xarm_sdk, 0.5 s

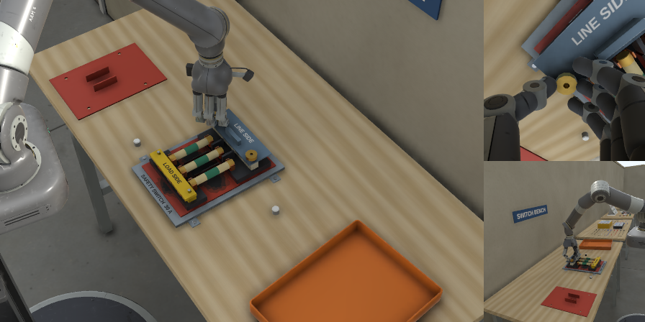R 583 173 953, -1 0 -100, -60 -80 0, 24, tips 0 -22 175, 30 19 177, 0 26 179, -30 16 177. Base. Camera 135 -1093 2293, 25 61 -75, 91 -42 -4
arm.set_servo_cartesian([583.5, 173.0, 952.8, 179.7, 0.2, -37.1])
arm.set_gripper_position(136)
arm.move_thumb(0.0, -22.1, 175.2)
arm.move_index(30.3, 18.8, 177.1)
arm.move_middle(0.0, 25.6, 178.5)
arm.move_ring(-30.3, 16.4, 177.0)
base.move(0.0, 0.0, 0.0)

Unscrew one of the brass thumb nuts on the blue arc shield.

arm.set_servo_cartesian([581.3, 172.6, 952.5, 180.2, 0.0, 28.8])
arm.set_gripper_position(51)
arm.move_thumb(0.0, -15.5, 173.0)
arm.move_index(30.3, 16.0, 176.7)
arm.move_middle(0.0, 16.6, 176.5)
arm.move_ring(-30.3, 13.8, 176.8)
